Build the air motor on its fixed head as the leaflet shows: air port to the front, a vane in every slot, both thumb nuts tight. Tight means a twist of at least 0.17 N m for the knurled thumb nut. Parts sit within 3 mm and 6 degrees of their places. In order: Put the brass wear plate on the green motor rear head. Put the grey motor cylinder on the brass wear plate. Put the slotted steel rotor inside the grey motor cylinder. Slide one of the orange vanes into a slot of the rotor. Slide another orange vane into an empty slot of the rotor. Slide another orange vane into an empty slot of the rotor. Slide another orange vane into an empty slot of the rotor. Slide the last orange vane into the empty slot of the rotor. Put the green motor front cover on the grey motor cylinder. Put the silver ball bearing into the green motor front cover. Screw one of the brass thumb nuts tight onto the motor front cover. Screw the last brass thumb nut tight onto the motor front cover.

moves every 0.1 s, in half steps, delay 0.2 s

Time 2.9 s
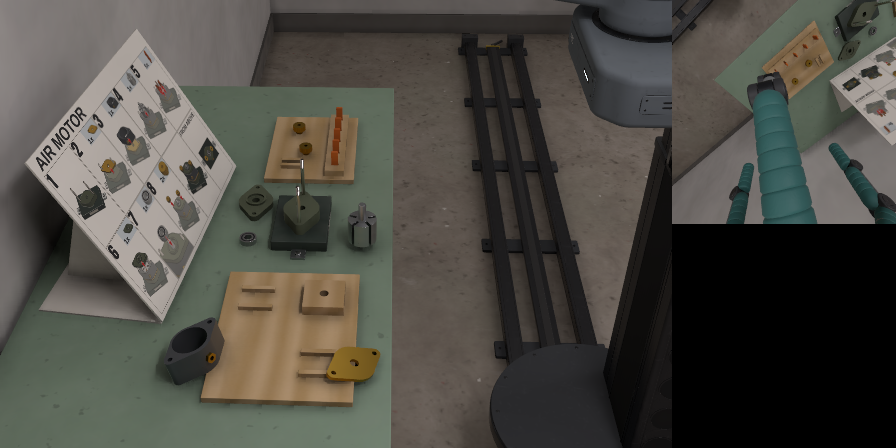C537 R500646637480598496501496400128e561557607

hold
B500503500
B500511500
B500522500
B500533499
B500543499
B501551499
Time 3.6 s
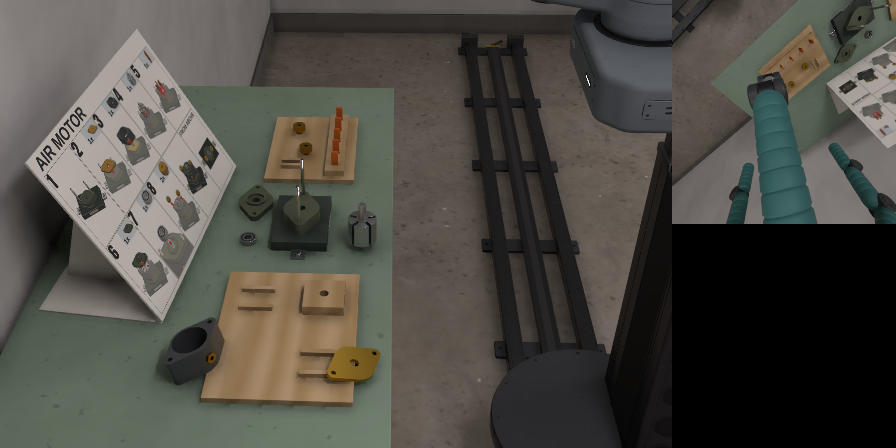C537 R500646632480598495501495400128e561557602

B501558499
B500562499
B500565500
B500565500
B500564499
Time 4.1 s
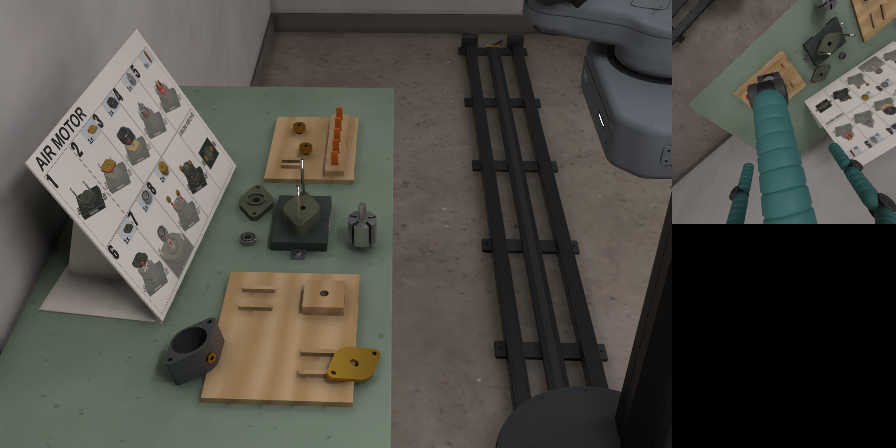C537 R498646601480598496500496400128e559557574

B500561499
B500556499
B500549499
B500540499
B500531500
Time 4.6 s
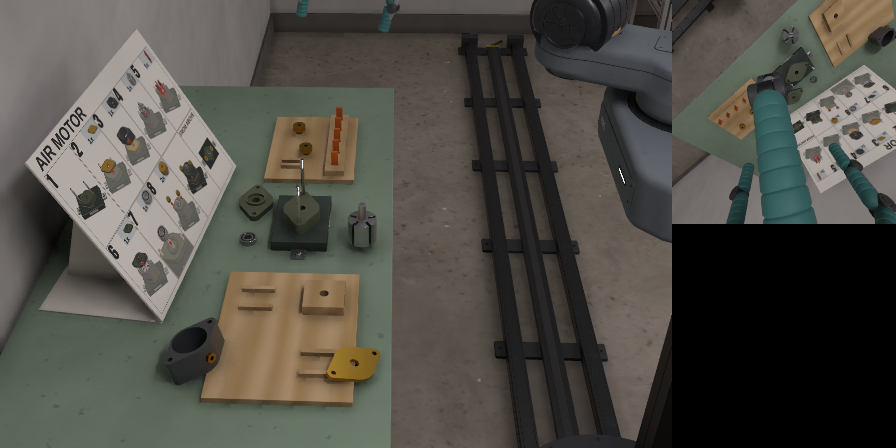C537 R496646567480598496500496400128e557557539

B500521500
B500510500
hold
hold
hold
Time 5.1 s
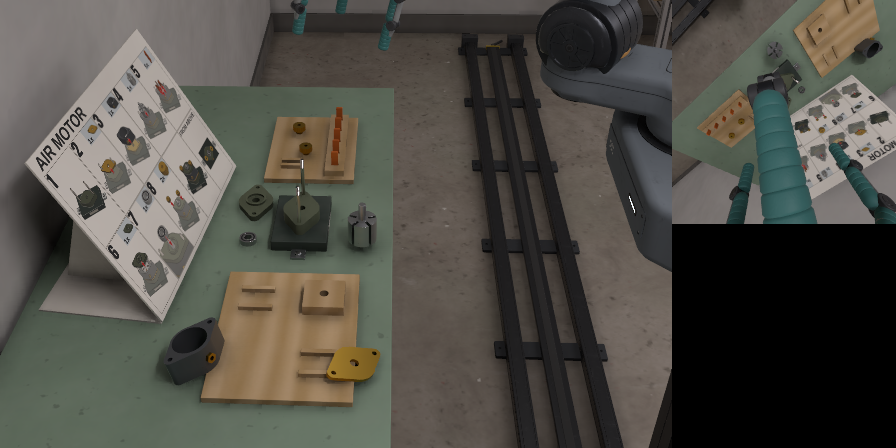C537 R495645555480598497500496400128e557557524

hold
hold
hold
hold
hold
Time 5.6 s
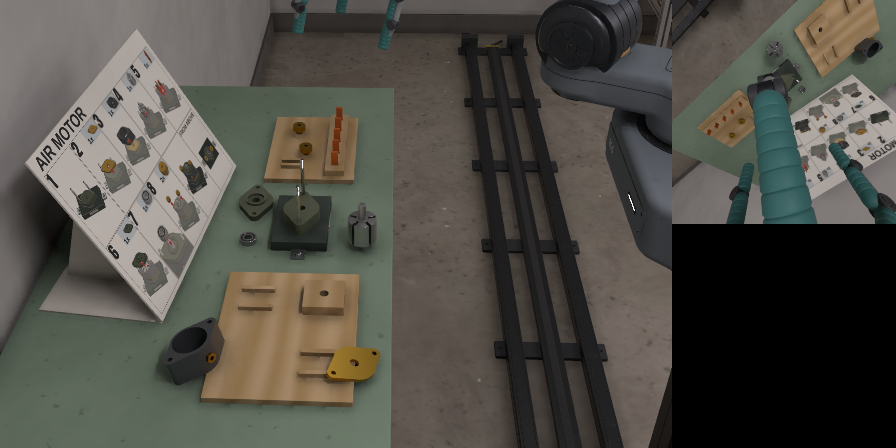C537 R495646555480598496500496400128e557557525

hold
R501512483504482501460
R502524468509462502460
R504532455513448503460
R504534450516442502460
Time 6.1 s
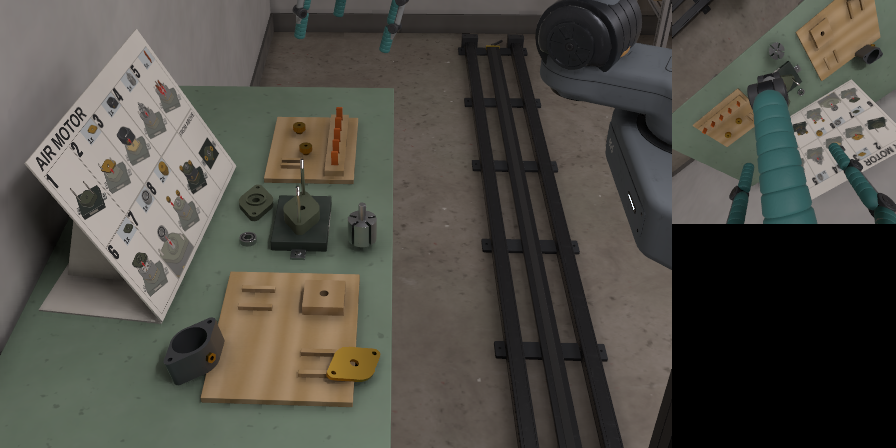C537 R496647553479598496510498400126e557557524

R505538445516438502461
R503538447514438501500
R505538448516436502500
R503538447516438502500
R503536447514440501500
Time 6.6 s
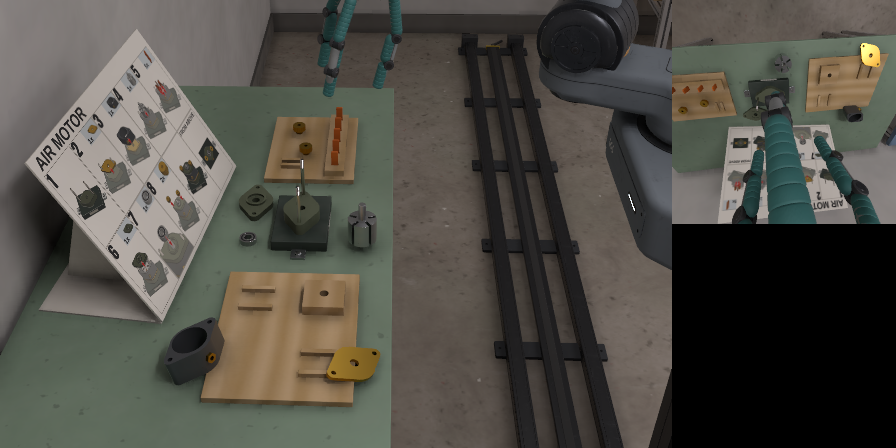C537 R497658539479598498562512423084e558556518

R505538445514438501500
R505538448513438503500
R505538448513438503500
R505536448515438504500
R505538445516438502500
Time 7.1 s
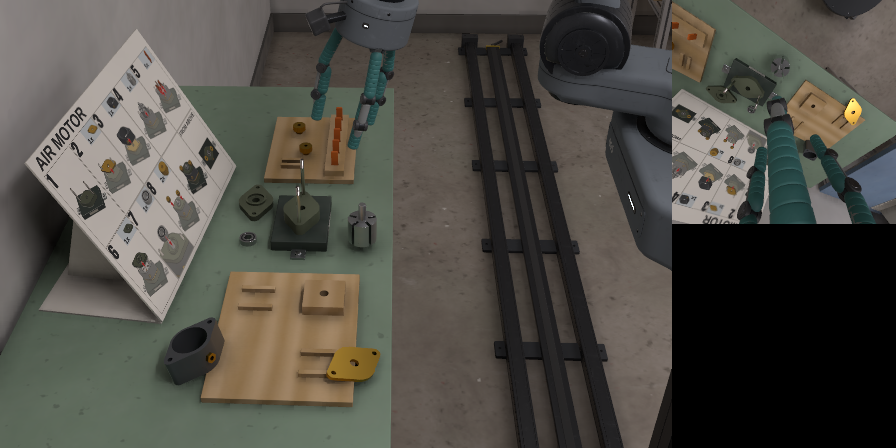C537 R498667526477597499592521468076e557556514

R505538445514438501500
R503538447514438501500
R503538447516438502500
R504534450516442502500e467512477
R503526460512456501500e475510486
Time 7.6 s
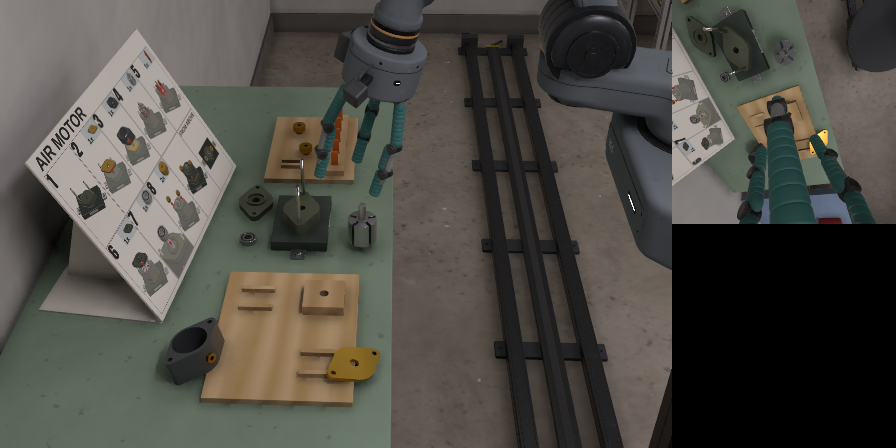C537 R499679510475597500591523535076e551557510

R502518474506472499500e485508493
R503514480506478499500e487508497
R502514478506478499500e490510500
R503518477506476499500
R505522474507470501500
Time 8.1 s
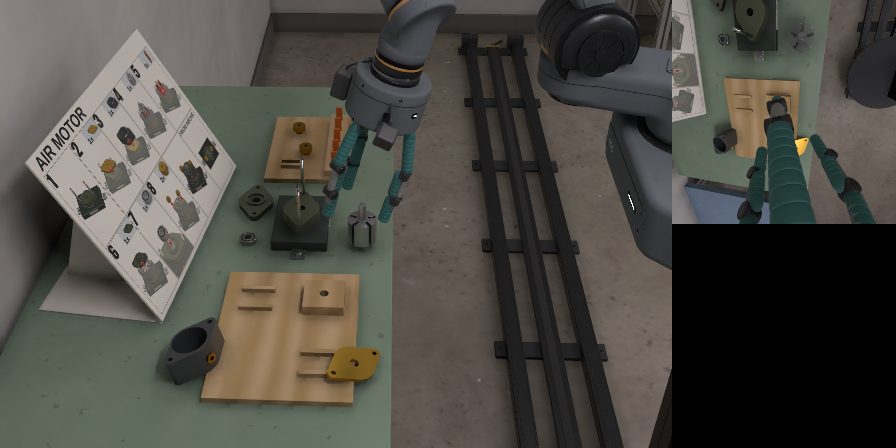C537 R500685502475597501573519566076e545560505

R504526465512460501500
R506532456514448501500
R505536448514442501500e487528467
R504538442516438502500
R503538444517438501500
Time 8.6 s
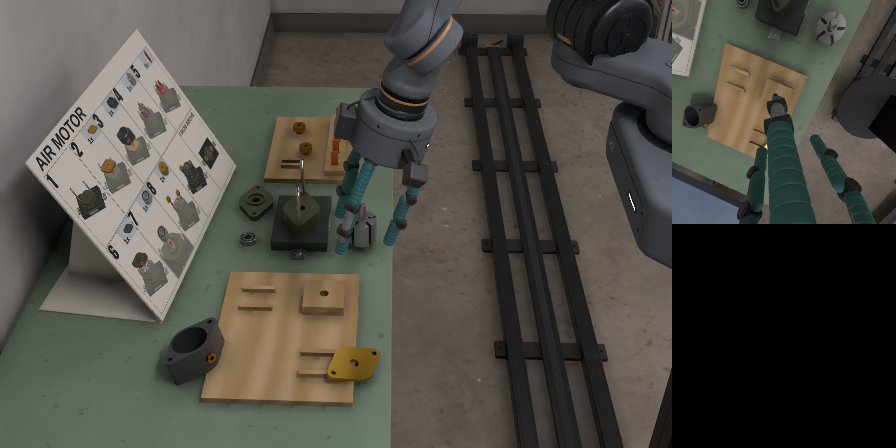C537 R501692493474597502543510590076e543566503

R505536448517438501500
R503536447517438501500
R503536447517438501500
R505536445517438501500
R505536448517440501500
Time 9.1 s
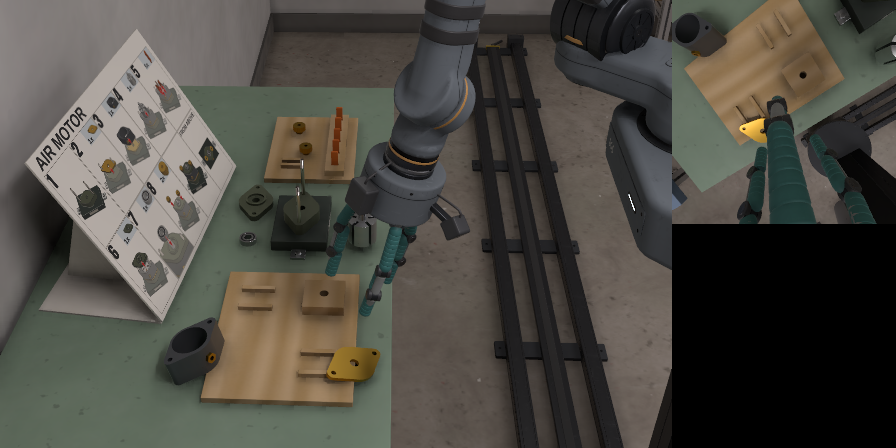C537 R502703478472596503485493599076e539575490

R504532455516444502500
R501528466513452503500
R498528476507470501500
R495528484503488500500
R496518492
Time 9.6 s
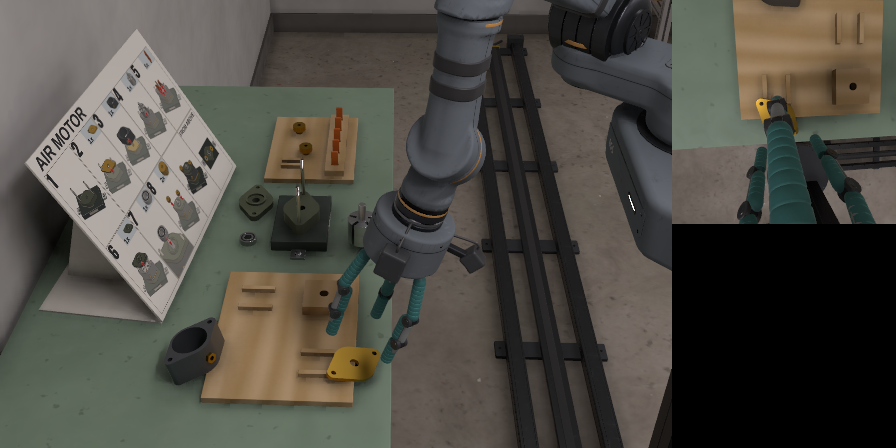C537 R503712466470595502439479576076e538584478

hold
hold
hold
R495512504
R488524506
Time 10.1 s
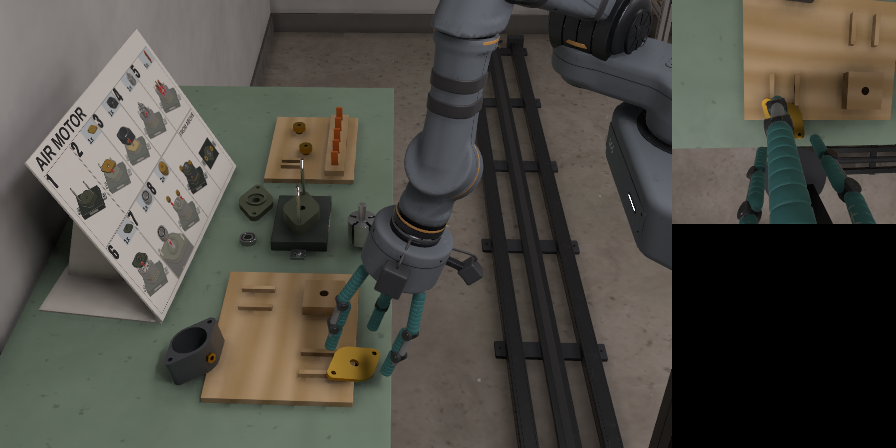C537 R502715464470595502437479575076e536588476

R488528506498500499500
R489526504
R493520502
R494516501500500500500
hold
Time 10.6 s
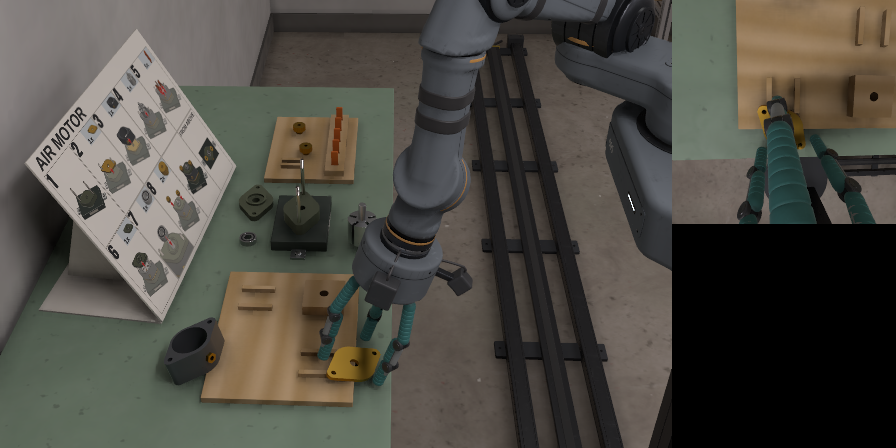C537 R500721465471596502437479575076e534593477

hold
R500500500500500500479
hold
hold
hold
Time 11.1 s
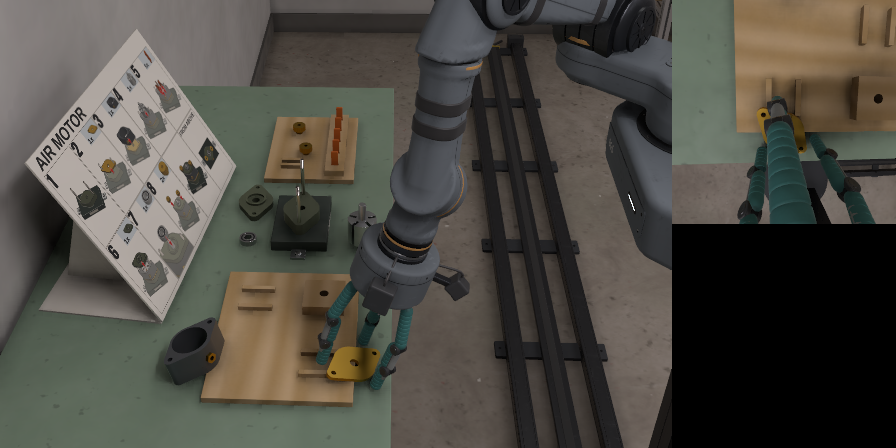C537 R499723465471596502437479575073e533595477

hold
hold
hold
R500500500500500500490
hold
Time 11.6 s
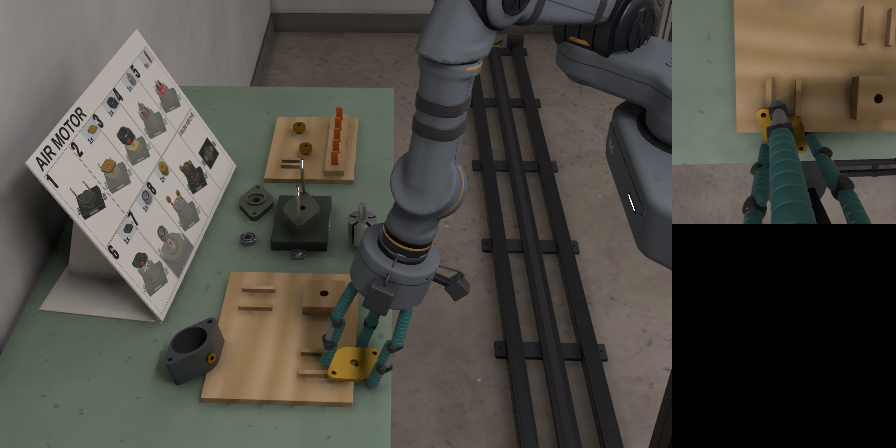C537 R499723465471596502437479575063e533596476

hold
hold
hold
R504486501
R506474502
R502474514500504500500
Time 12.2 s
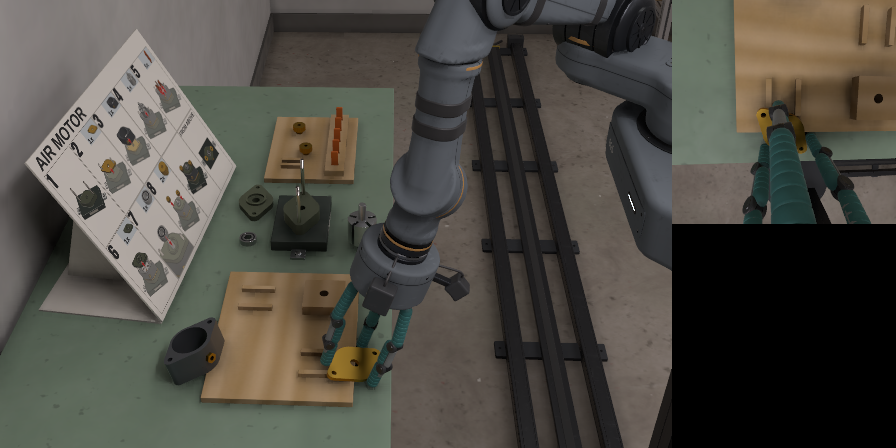C537 R499723465471596502437479575062e533596476

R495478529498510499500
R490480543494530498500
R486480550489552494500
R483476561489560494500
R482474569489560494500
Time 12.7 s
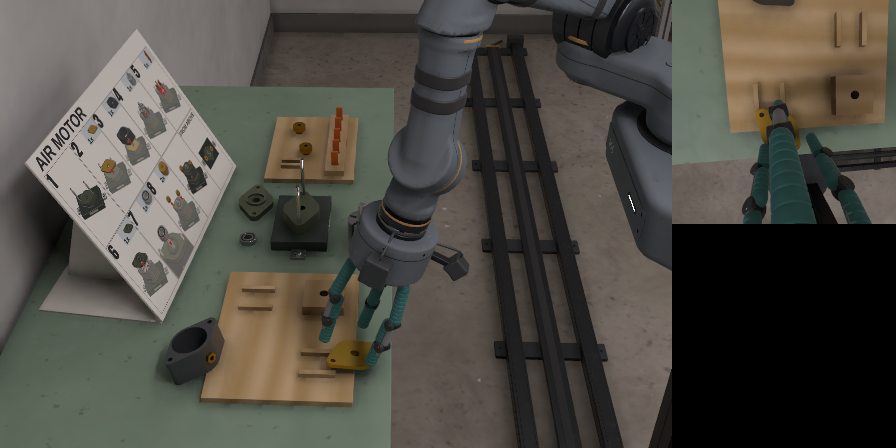C537 R499716471472596503446482582064e533589481

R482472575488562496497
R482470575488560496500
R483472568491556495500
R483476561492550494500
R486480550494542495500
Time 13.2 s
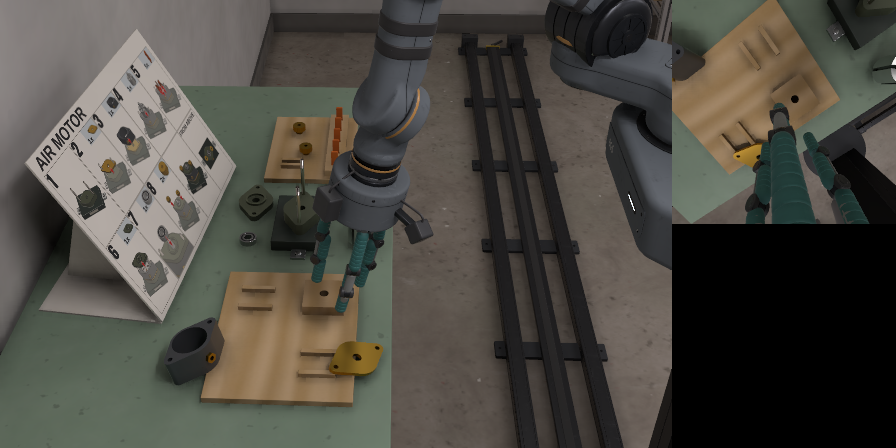C537 R494709490479598505500494600056e527581495

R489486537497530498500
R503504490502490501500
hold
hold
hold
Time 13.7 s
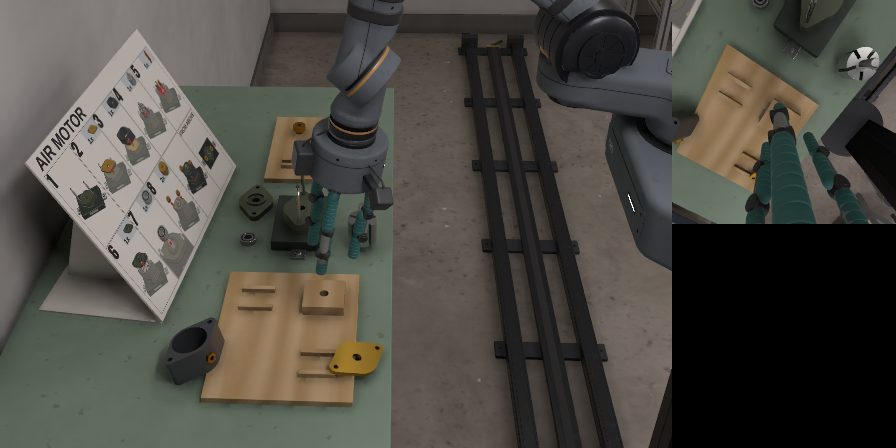C537 R491705499484599505526500597056e522576500

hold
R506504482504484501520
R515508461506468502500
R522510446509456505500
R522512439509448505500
